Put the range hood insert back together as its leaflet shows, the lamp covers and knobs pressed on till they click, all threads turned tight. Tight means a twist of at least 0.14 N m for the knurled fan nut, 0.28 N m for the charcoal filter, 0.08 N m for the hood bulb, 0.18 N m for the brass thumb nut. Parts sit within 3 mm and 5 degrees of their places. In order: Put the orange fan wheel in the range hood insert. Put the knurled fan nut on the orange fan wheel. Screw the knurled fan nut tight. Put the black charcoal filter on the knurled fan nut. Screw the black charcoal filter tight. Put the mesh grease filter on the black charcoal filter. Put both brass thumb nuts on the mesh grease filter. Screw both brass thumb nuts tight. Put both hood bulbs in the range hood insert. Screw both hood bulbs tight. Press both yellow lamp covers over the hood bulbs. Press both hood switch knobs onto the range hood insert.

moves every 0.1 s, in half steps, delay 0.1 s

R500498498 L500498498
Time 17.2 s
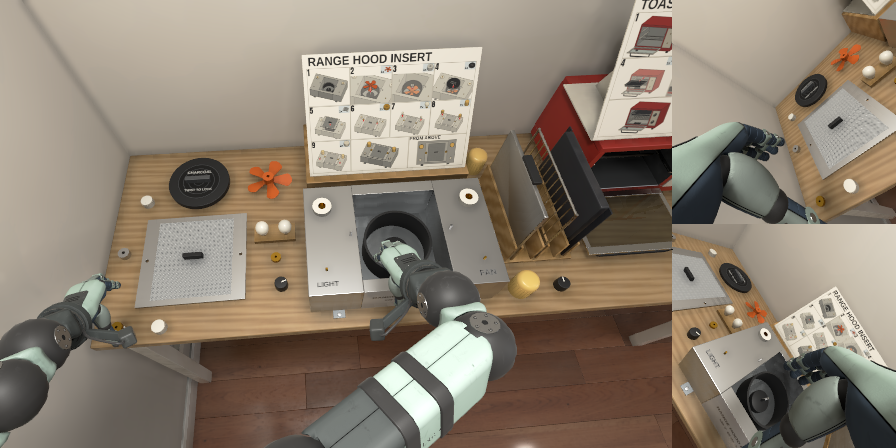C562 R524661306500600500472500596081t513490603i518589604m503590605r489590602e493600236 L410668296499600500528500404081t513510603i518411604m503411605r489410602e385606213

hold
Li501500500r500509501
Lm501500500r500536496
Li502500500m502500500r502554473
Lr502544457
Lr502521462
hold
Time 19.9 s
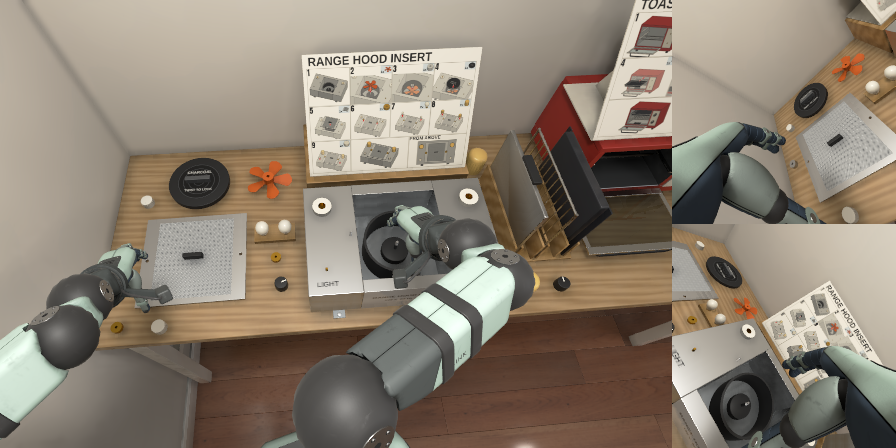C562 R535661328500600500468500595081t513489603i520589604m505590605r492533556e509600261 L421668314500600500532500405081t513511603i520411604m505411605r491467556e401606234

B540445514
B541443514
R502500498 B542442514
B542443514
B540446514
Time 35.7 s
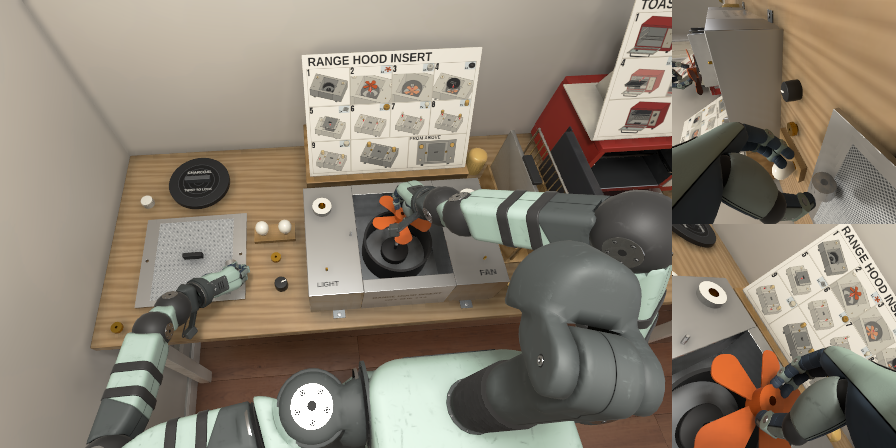C562 R540695359501600500476500597024t513520604i520556605m505556605r492536547e586600297 L439732341483572567403500475038t512486604i520436605m505436605r491466555e422669241

L494524525
L495524523
L495522521t500498500i500501500m500502500
L497520517t500494500i500504500m500505500
L496518515i500505500m500505500
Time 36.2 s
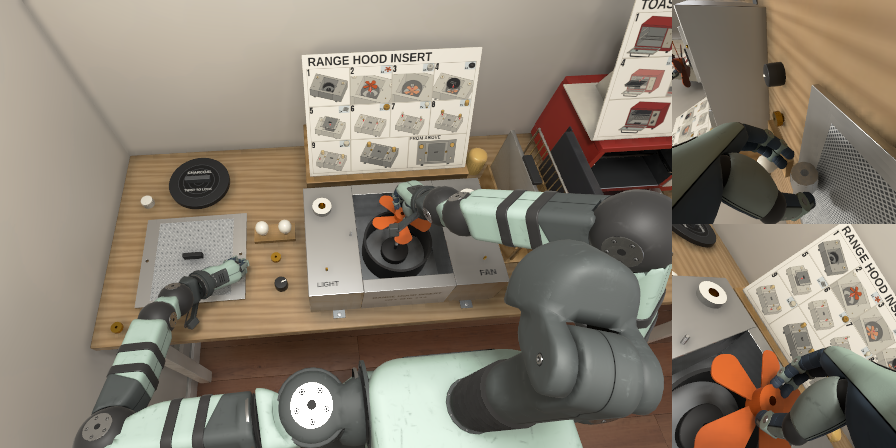C562 R540696359501600500476500597024t513520604i520556605m505556605r492536547e586600297 L437738347483572567403500476034t513484605i520437605m505438605r491466555e421669249

L499510508t500495500i500505500m500505500
L500502502500500502500t500496500i500505500m500505500
Lt500496500i500504500m500505500
Lt500501500i500502500m500501500
Lt500495499m500502499
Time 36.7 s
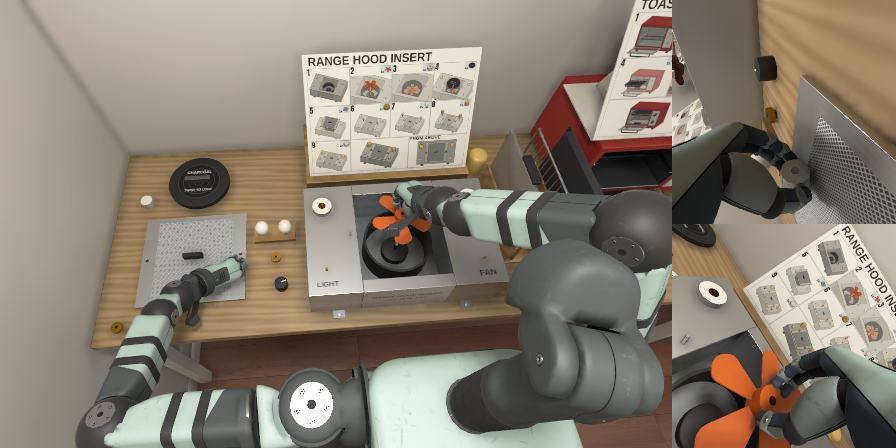C562 R540695359501600500476500597024t513520604i520556605m505556605r492536547e586600297 L437740349483572567403500476025t512480605i520443605m505443606r491466555e421669251

L502498500t501488497i500504499m500505498r500500498
Rt500515496 Lt502483495i499506498m500507497
Lt501485496r500500498
Lt501485496i499507498m500508497r500500498
Lr500500498
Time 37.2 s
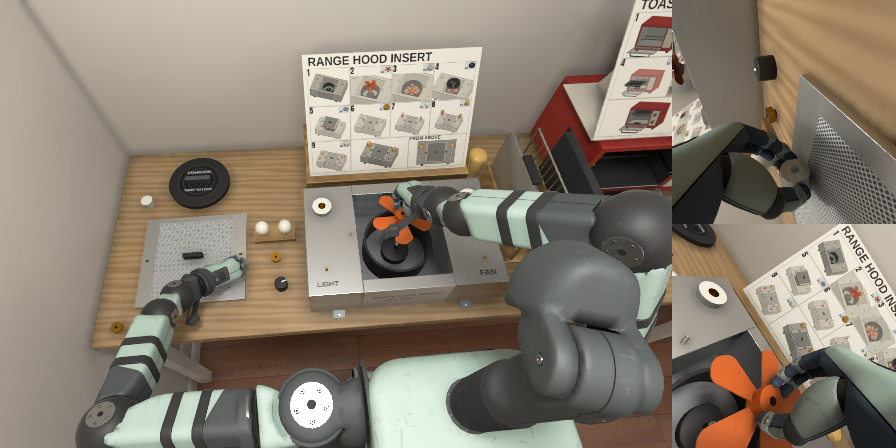C562 R540696359501600500476500597024t512520604i520556605m505556605r492536547e586600297 L437740349483572567403500475022t513478604i520443605m506443605r491466553e421670251

L502496498r500500498
L502478500501496494500r500500498
L503456504500492484500
L507438521499480466500r500500498
L512430541498470448500
